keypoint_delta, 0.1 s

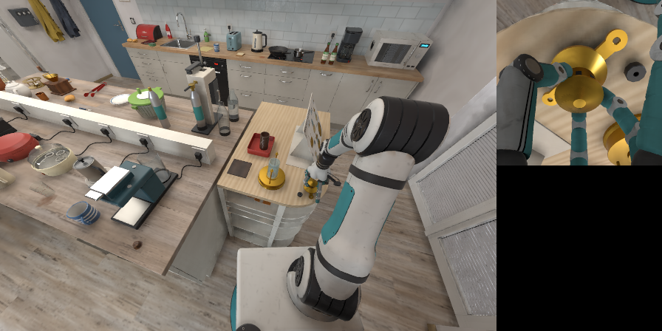R 337 722 490, 0 100 0, -94 0 34, 35, tips 0 -25 147, 99 -33 140, 15 21 147, -16 21 147, -101 -33 139. Base. Camera 777, 0 76 65, 100 0 0

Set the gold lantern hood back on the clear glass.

R498466500486500505514500495t500508497i494502504m495492496r504494497l500500500 B500500500
